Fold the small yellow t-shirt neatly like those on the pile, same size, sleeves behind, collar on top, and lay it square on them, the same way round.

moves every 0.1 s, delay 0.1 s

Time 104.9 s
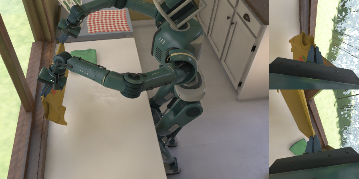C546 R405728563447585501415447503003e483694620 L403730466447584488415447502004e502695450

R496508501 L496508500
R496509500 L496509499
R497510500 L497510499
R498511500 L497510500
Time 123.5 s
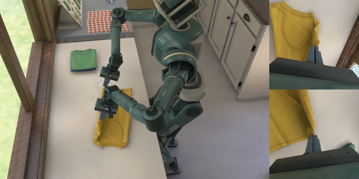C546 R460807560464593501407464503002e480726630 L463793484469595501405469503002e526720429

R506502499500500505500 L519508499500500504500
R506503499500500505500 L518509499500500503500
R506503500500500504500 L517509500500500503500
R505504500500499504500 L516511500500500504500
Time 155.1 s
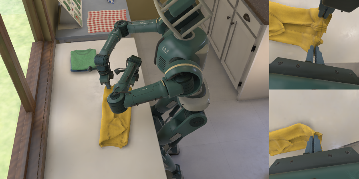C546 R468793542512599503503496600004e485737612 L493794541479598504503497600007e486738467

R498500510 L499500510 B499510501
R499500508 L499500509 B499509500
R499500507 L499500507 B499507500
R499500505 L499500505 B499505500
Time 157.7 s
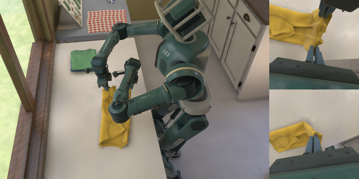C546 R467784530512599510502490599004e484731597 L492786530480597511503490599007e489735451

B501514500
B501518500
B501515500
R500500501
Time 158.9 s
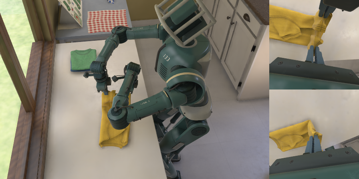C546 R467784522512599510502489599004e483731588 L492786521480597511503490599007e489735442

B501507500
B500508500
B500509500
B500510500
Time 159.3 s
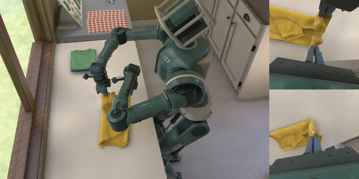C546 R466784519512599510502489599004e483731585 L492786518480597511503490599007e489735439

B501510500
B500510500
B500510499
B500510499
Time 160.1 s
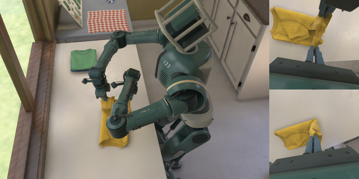C546 R466784510512599510502489599004e483731577 L492786509480597511503490599007e488735430

B500511500
B500510500
B500510500
B500509500
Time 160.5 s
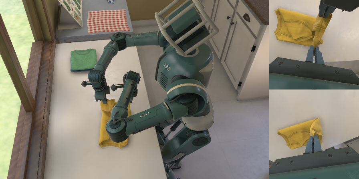C546 R466784506512599510502489599004e483731572 L492786505480597511503490599007e488735426

B501509500
B501509500
B500508500
B500507500
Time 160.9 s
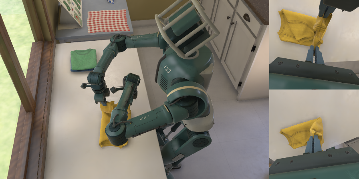C546 R466784502512599510502489599004e483731568 L491786501480597511503490599007e488735422

B500506500
B500506500
B500505500
B501504500
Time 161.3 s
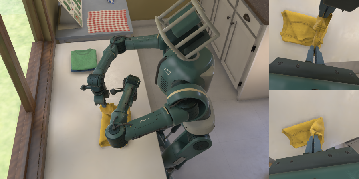C546 R466784499512599510502489599004e483731565 L491786498480597511503490599007e488735419

B501503500
hold
hold
hold
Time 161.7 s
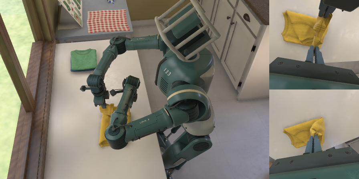C546 R466784498512599510502489599004e483731564 L491786497480597511503490599007e488735417

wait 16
R500500497 L500500497
R499501494 L499501494
R499502490501500500500 L499502490501500500500
R499502487 L499502487
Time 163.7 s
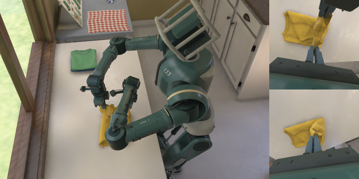C546 R466784496512599510503489599004e482731563 L491786496480597511503490599007e488735416

R498503484501500500500 L499503484501500500500
R498505482501500500500 L498505482501500500500
R498507481 L498507481501500500500
R498507481501500501500 L499507482501499500500
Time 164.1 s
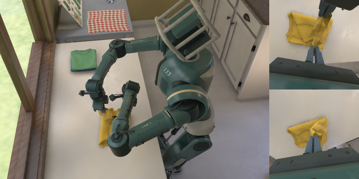C546 R465785490513598512503488599004e482731555 L491787489479597512503488599007e492736408

R498508483 L499508483501500500500
R499509484501500500500 L499509484502500500500
R499511486501500500500 L499511486
R499512487 L499512487
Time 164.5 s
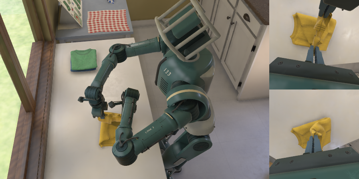C546 R465789483513598513503486599004e483732547 L490790482479597514503486599007e497737399

R498514488501500500500 L499514488
R499516489 L499516488501500500500
R499517490 L499517489
R499517491 L498516491
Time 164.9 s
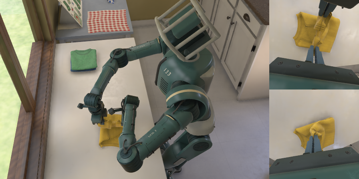C546 R464795477513598515503485599004e485735540 L490796477479597515503485599007e502739394

R499516492501500500500 L499516492e507502493
R499515493 L499516493501500500500
R499516494 L499515494
R500516494501500501500 L499515494
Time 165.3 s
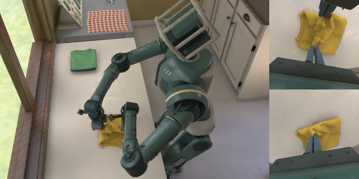C546 R464801474513598515503484599004e487738534 L490803473479597516503485599007e506741390

R500515495 L499515495501499500500
R500514495 L500514496
R499512497 L500512497
R499510498501499500500 L500510497
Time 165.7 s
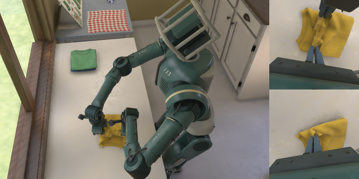C546 R464808471513598516503483599004e489740530 L490809471479596517502483599007e509743388

R499508499 L500508498
R500506499 L499506499501500500500
hold
hold
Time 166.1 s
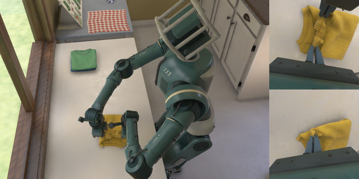C546 R464811471512598517502483598004e491742527 L490813470479596517502483598007e510744388

hold
R500500500500500500510
R500500500499500500500 L500500500499500500507
L500500499
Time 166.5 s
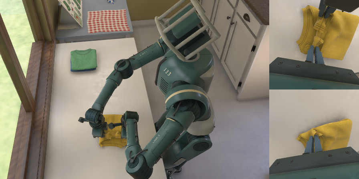C546 R464811471512598517502483598010e491742527 L490813470479596517502483598007e511744388

R500500499499500500507 L500500499499500500510
R500499498499500500500 L500499499498500499500
R500499498498500499506 L500499499498500499507
R500498498498500499500 L499498498498500500500
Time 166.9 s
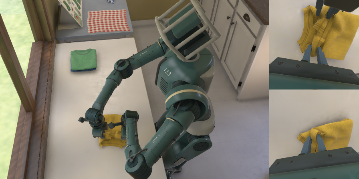C546 R464811470512598515502484599025e491742528 L490813469480597515502485599025e510744388

R500498498498500500504 L500498497498500501500
R499496498497501501500 L500496498497500500503
R499495498497501500500 L500495498497500500500
R499492498497500500500 L499491499497500500500
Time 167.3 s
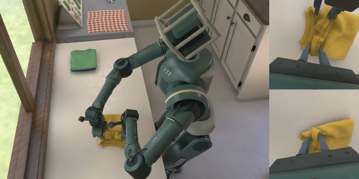C546 R464810469513599511503489599031e490741530 L490811468479597511502489599031e509743389

R500488499497499500500 L500488499497500500500
R500486500496500500500 L500486500497500500500
R500485501 L500486501497500500500e491491505
R500485504497500500500 L500485504497500500500
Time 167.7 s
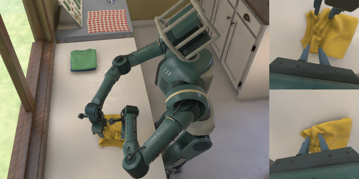C546 R464805469512599507503493600031e488740533 L490806468479598508502492600031e507742390

R500485507 L500484508497500500500
R500486510498500500500 L500485510498500500500
R501487509498500500500 L500488510498500500500
R500493507 L500493506
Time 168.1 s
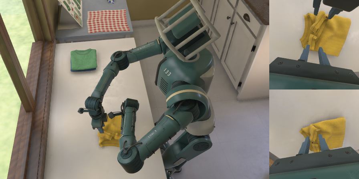C546 R464799472512599504503496600031e486738539 L490800471479598505502496600031e502739394

hold
R500500500500500499500
hold
R500500501500500500493 L500500501500500500494
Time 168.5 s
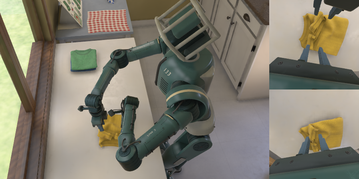C546 R464797473512599503503497600031e485737542 L490799472479598504502497600031e501739396

R501502507497500500500 L500502507497500500500
R501504514493500500487 L501504514493500500489
R502508519489500500500 L501507519489500500500
R502509520487500500494 L502508520487500501493
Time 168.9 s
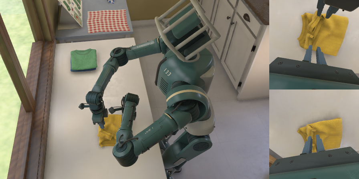C546 R464798477512599496502503600014e484738548 L490800476479598497502503600014e497740401

R502510518489500500500 L502509517488500501500
R501512513490500500500 L501511513490500500500
R501514509492500500500 L500513510493500500500
R501515508494500500493 L500515508494500500493
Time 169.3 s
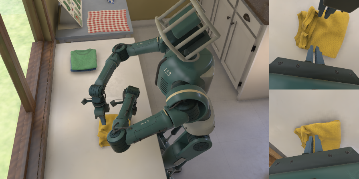C546 R465803484512597480503520598008e486744564 L491804483479596481503520598007e490743419

R501514505495500500500 L500515505496500500500
R499514503497500500500 L500514502497500500500
R500513500 L500512500
R500512499 L499511499
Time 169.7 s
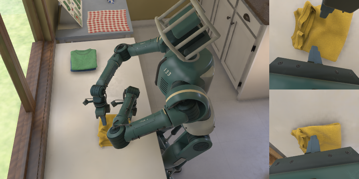C546 R465809486512596474503526597000e488748569 L491810485479595475503526597000e489747425

R500509498500500500500 L500509497e500499499
R499507497 L500507496500500500500e500499498
R499504495 L499504496
R500501493 L500502494
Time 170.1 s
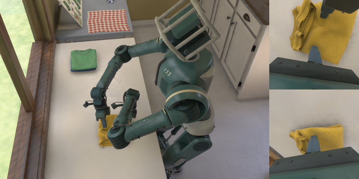C546 R465812484512596474503526597000e489750568 L491814484479594475502526597000e489748425

R500500491 L500500491
R499499489 L500499489
R499499488 L499499488
R499499488 L499499488
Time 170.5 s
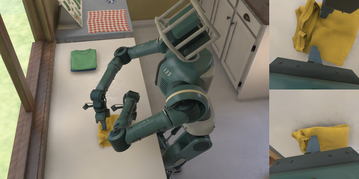C546 R465812481512596474503526597000e488750565 L491814480479595475502526597000e490747422

R499497488501500500500 L499498488501500500500
R499495488502500500500 L499496488503500500500
R499494487503500500500 L499494488503500500500
R499494488503500500500 L499493488503500500500
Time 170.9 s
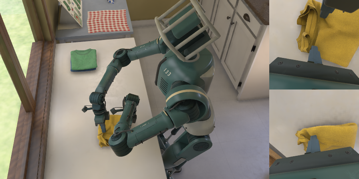C546 R465811475512597477503523597000e487749558 L490812474479595478502523597000e492745414

R499495488504500500500 L499495489504500500500
R499497489504500500500 L499497489504500500500
R499498489505500500500 L499498489504500500500
R499499490505500500500 L500499490505500500500
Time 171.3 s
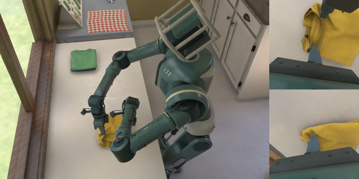C546 R465809471512598481503518598000e487747552 L490811470479596482502519598000e494744408

R500499490505500500500 L500500490505500500500
R499499490505500500500 L500500490505500499500
R499501490504500500500 L499501491504500500500
R499503490504500500500 L499502491504500500500
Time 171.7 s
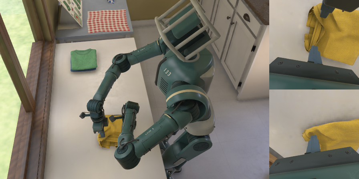C546 R465809466512599489502511599000e487745541 L490811466479597490502511599000e500742398

R499504492504500500500 L500504491504500500500e510495485
R499504493504500500500 L499505492504500500500
R499505495 L499506495503500500500
R500506496502500500500 L500506497502500499500
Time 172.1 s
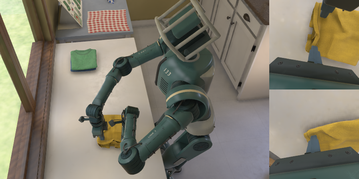C546 R464811463513599494502506600000e489744535 L490812463479598495502506600000e503740393

R500506497 L500506497
R500507498 L499507498501500500500
R500506499501500500500 L499506499
R500505499 L500505500501500500500
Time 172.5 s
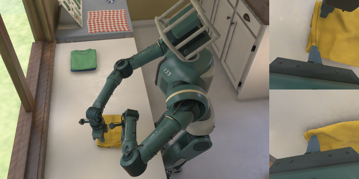C546 R464814462513599496503504600000e490745532 L490815462479598496502504600000e505741392

hold
hold
R500496501 L500496500
R500491501 L500491500
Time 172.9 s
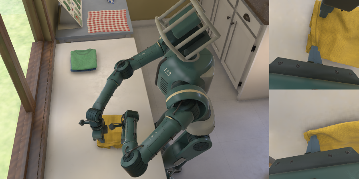C546 R465814462513599496503503600000e491746530 L490816462479598497502504600000e506742391

R499487501 L500487500
R500486501 L500486501
R500485502 L500485502
R500484503 L499484504
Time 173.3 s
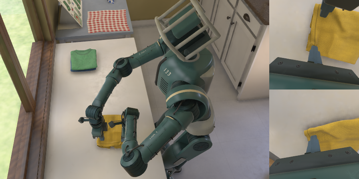C546 R465809463512599496503503600000e489743532 L490810462479598497502503600000e505740391

R500483508 L500483508
R500482513 L500482512
R501481517 L501481517e485492515
R501481517 L501481518
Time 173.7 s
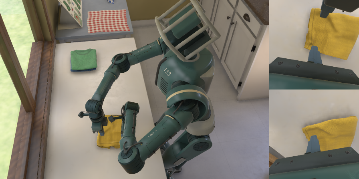C546 R465802467512599496502503600000e487740537 L490803466479598497502503600000e503738393

R500488512 L500488512
R500496505 L500496505
hold
hold
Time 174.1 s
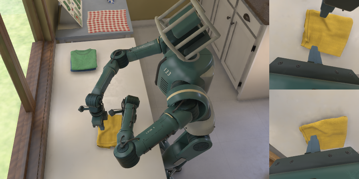C546 R465798471512599496502503600000e485738543 L490799470479598497502503600000e499736397

hold
B500497500
B499491500
B499484500
R500499501 L500499501 B499477500
B498472500
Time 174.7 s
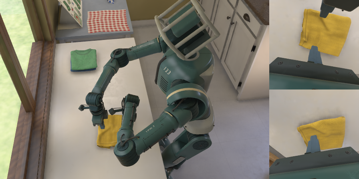C546 R465798474512599497502503600000e485738547 L491799473479598497502503600000e499736401

B498469500
B498467500
B498465500
B498465500
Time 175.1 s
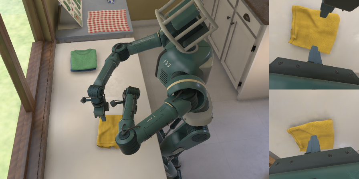C546 R466797487512599497502503600000e486738560 L491799486479598497502503600000e499736414

B498467500
B498471500
B498475500
B498480500
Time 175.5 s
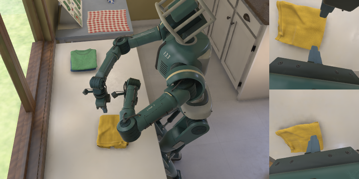C546 R466797501512599496502503600000e487738574 L492799501479598497502504600000e500736428

B499485500
B500492500
hold
hold
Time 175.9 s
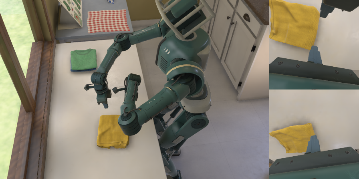C546 R467797508512599496502503600000e487738581 L492799507479598497502504600000e501736435

hold
hold
hold
R500501500498500502510 L500501500498500501510
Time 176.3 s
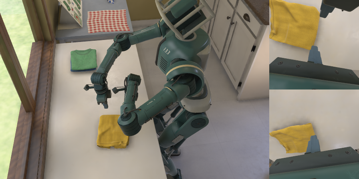C546 R467798508512599496502503600000e487738580 L492799507479598497502503600000e500736434

R499503500496501504512 L499502500496500503512
R498505500494501507500 L499504500493501505500
R498507500491501509513 L499506500491501506510
R499508500490502510500 L499507500490501507500
